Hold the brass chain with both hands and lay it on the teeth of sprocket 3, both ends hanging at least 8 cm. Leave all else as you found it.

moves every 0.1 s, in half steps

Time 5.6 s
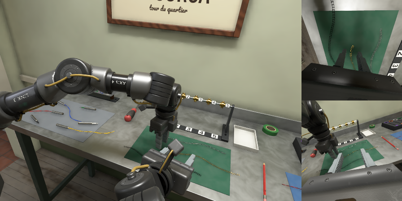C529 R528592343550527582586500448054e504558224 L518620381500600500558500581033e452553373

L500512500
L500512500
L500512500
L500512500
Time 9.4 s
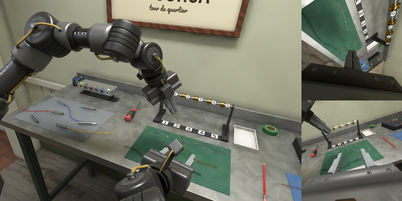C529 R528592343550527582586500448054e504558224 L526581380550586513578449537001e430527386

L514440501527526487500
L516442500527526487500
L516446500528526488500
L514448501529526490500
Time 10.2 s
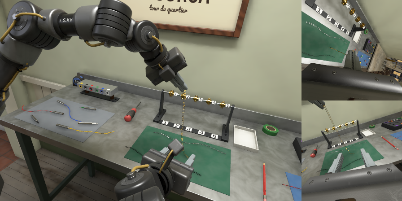C529 R528592343550527582586500448054e504558224 L532560381566571524575435485001e425521379

L516462512533524497500e507502492
L518464515534522499500e507502489
L519466517535522500500e509502488
R499502503 L518470519534522503500e510506489
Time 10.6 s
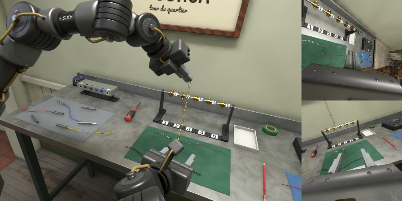C529 R528592343550527582586500448054e504558224 L535553384571565529570442459001e426521377

R500506516502502499500 L519472521534520503500e513508490
R501510534503504498500 L520474526534520503500e515512494
R503518556505504497500 L521476527535520505500e518516494
R505522569507506496500 L520480530534520506500e519516493
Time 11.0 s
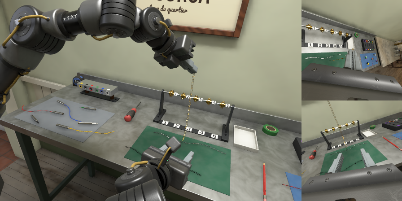C529 R528594349552525582585500447054e505559231 L539547389573560533564457437001e429523375

R509526583508506493500 L523482531535520508500e523518491
R515528589509506492500 L522482534535518508500e524522490
R517528592508506493500 L520484535533516509500e526524489
R520526590509506495500 L519488533528514509500
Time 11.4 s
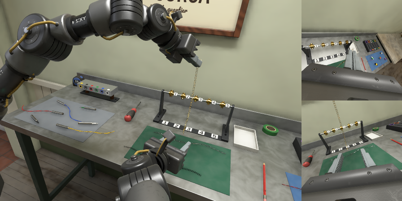C529 R531600366556519581582499443054e508566249 L543544395574556537557477421001e434528374

R523524591507506496500 L516490528526514508500
R525524587507506496500 L514492524522512506500e520520491
R524518576505504497500 L512494521517510506500
R521516564505502497500 L510496517515508505500
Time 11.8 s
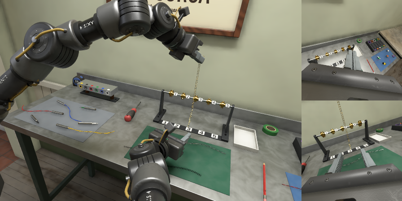C529 R535605384559514579580500440054e507574266 L546543401574555539551493414001e438532371

R518510547502502496500 L507494512511506503500
R514508536 L504496507508504502500
R508502518
L501500502
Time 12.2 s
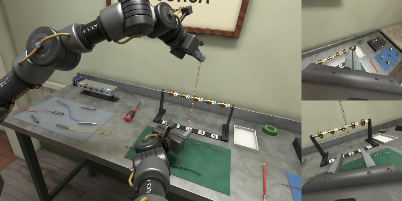C529 R538606392560512579580499439054e505577274 L547542403574554540548499412001e440534370

hold
hold
hold
hold
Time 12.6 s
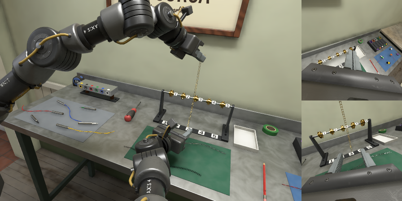C529 R538606391560512579580499439054e505577274 L547542403574554540548499412001e440534370

R500500500
hold
hold
hold
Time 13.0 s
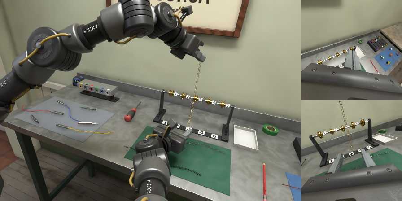C529 R538606391560512579580499439054e505577274 L547542403574554540548499412001e440534370

hold
hold
hold
hold
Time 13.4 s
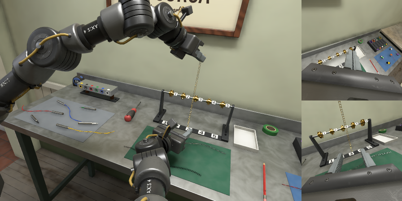C529 R538606392560512579580499440054e505577274 L547542403574554540548499412001e440534370

hold
hold
hold
hold
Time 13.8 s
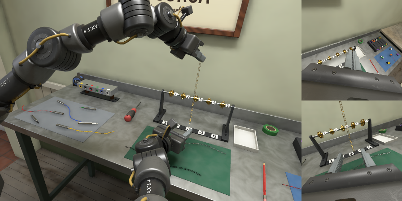C529 R538606392560512579580499440054e505577274 L547542403574554540548499412001e440534370

hold
hold
hold
hold
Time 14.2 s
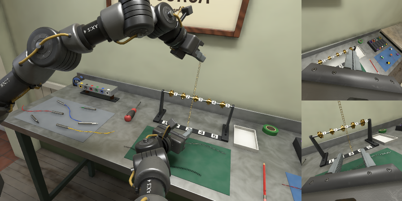C529 R538606392560512579580499440054e505577274 L547542403574554540548499412001e440534370

hold
hold
hold
hold
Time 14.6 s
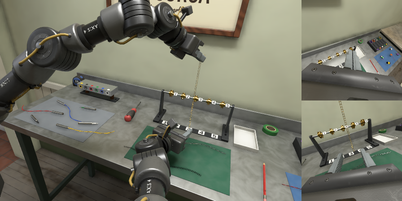C529 R538606392560512579580499440054e505577274 L547542403574554540548499412001e440534370

hold
hold
hold
hold
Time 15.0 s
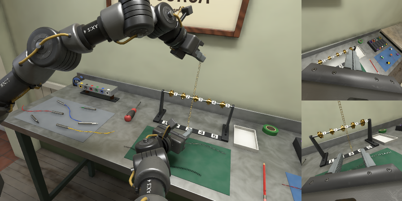C529 R538606392560512579580499440054e505577274 L547542403574554540548499412001e440534370

hold
hold
hold
hold
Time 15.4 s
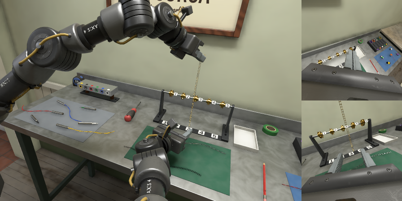C529 R538606392560512579580499440054e505577274 L547542403574554540548499412001e440534370

hold
hold
hold
hold
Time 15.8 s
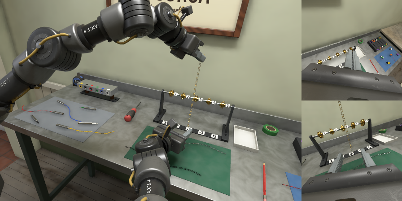C529 R538606392560512579580499440054e505577274 L547542403574554540548499412001e440534370

hold
hold
hold
hold
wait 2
